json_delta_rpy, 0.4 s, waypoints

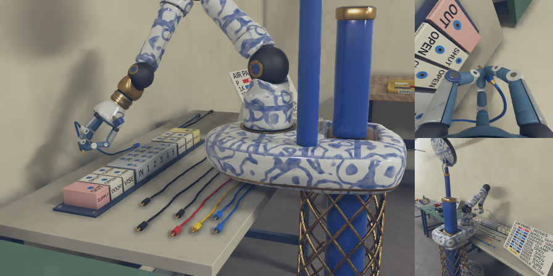R 546 174 153, 55 41 -73, 79 5 61, 3, tips 0 -6 142, 10 3 144, -12 1 144. Base. Camera -143 1302 530, 27 -92 -27, -96 -27 -3

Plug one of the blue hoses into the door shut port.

{"arm": {"position": {"x": -20.8, "y": -17.3, "z": -8.6}, "rotation": {"roll": -11.0, "pitch": -8.5, "yaw": 8.9}, "grip": 0.05, "thumb": {"thumb_x": 0.0, "thumb_y": 10.6, "thumb_z": -7.0}, "index": {"index_x": -22.0, "index_y": -10.8, "index_z": -16.9}, "middle": {"middle_x": 25.0, "middle_y": -8.8, "middle_z": -17.9}}, "base": {"forward": 0.4, "left": 0.2, "turn_left": 0.0}}
